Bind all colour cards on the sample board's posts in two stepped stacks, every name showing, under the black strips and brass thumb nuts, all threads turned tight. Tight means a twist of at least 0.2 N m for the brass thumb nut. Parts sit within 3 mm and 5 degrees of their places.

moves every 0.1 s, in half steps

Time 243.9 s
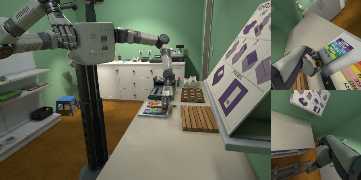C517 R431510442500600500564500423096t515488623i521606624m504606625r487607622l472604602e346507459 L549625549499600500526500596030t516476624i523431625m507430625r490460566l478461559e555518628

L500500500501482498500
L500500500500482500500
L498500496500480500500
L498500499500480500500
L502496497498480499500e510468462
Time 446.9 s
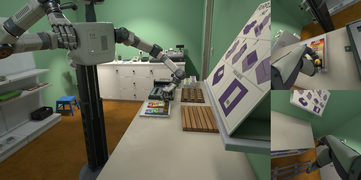C517 R431510441500600500564500423096t515488623i521606624m504606625r487607622l472604602e346506459 L559627583500600501597500526031t515476625i524431626m507430625r490460566l479460559e543537641

hold
Lt500489500i500506500m500511500
hold
Lt500494500i500506500m500505500
Li500504499m499502499
Lt501486496i499506498m499507497r500500499l500500499
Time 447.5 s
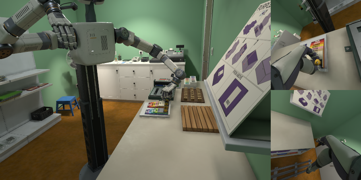C517 R431510442500600500564500423096t515488623i521606624m504606625r487607622l472604602e346506459 L559627583500600501597500526020t515471625i524436626m506436626r490460566l479460559e543537641

Lt502475491i498510496m499512495r500500497l500500497
Lt502476491
Lt501478492r500500497
Lt501478492i499510497m500512495r500500497l501499498
Ll501499498
Lt501477492r500500497l501499498
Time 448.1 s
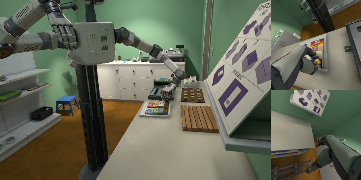C517 R431510442500600500564500423096t515488623i521606624m504606625r487607622l472604602e346506459 L559627583500600501597500526017t516469625i524437625m507437626r490460561l479459555e543537641

Ll500500498
L500500500500514500500r500499497l500500498
L500500500500540500500
L500500500500546500500t501476491i498510497m499513495l500499498
L500500500500528500500t500473489i498512496m499514494r500499499
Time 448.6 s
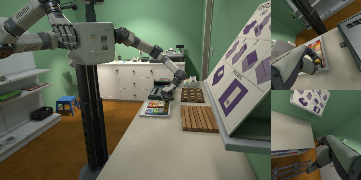C517 R431510441500600500564500423096t515488623i521606624m504606625r487607622l472604602e346506459 L559627583500600500600500503017t519469625i524437625m507438625r490459557l478459552e544539637

Lt498471488i498514496
L499500502t497470487i498515495m499514493r499499499
Lr499499499
Lt496471488i497514495m499514494
Lt496472488m500513494r500499499
L500500500500506500500
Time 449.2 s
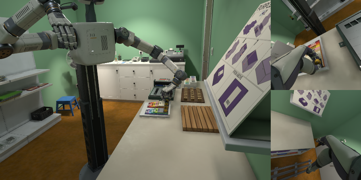C517 R431510442500600500564500423096t515488623i521606624m504606625r487607622l472604602e346506459 L559627583500600500600500502016t519469625i524437625m506438625r490458556l478458551e544539637

L500500500500532500500t495473489i498513495
L499500502500556500500i498513496m499512495
L499500502502546501500t494473489
Lt498474489
hold
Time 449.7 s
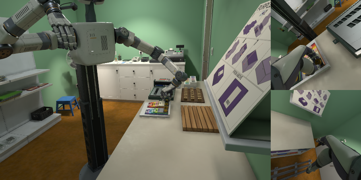C517 R431510441500600500564500423096t515488623i521606624m504606625r487607622l472604602e346506459 L559627583500600500597500474015t515468624i523435626m505441625r490457556l478458551e545541632

Lt499475490i499515495m500508496
hold
hold
hold
L500500507500528500500t498476491
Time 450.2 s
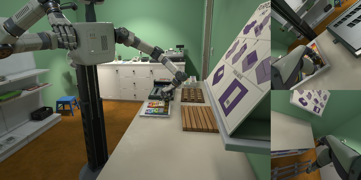C517 R431510441500600500564500423096t515488623i521606624m504606625r487607622l472604602e346506459 L559627583500600500597500474015t515468624i524435626m505441625r490457556l478458551e545541632

L500500507500552500500
L501500506501544498500
L500500504
hold
Lt494476490m501507497
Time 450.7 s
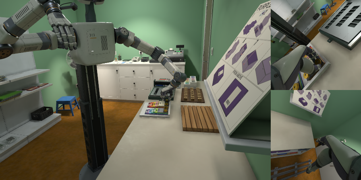C517 R431510441500600500564500423096t515488623i521606624m504606625r487607622l472604602e346506459 L559627583500600500587500451015t517468624i525435626m505441624r490457556l478458551e546542630

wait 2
Lt496482494i497512497m500505498
Lt498494498i499504499m500502499
Lt500501500i500499500m500499500
Lt500503500i501497500m500497500
Lt499504500i500495500m500494500
Lt498508499i500494499m501489500r500502504l500501501
